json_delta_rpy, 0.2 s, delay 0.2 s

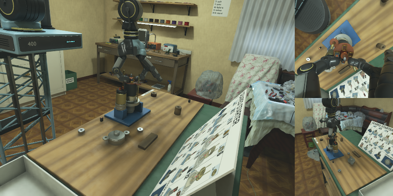R 563 104 190, 7 5 -100, 75 66 8, 20, tips 0 -23 158, 30 119 162, 0 20 160, -30 118 162. Base. Camera 913 -564 426, -35 86 -38, 91 41 10

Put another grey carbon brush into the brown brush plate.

{"arm": {"position": {"x": -0.2, "y": 0.2, "z": 5.9}, "rotation": {"roll": 0.0, "pitch": 0.0, "yaw": -0.5}, "index": {"index_x": 0.0, "index_y": 1.0, "index_z": -0.2}}}
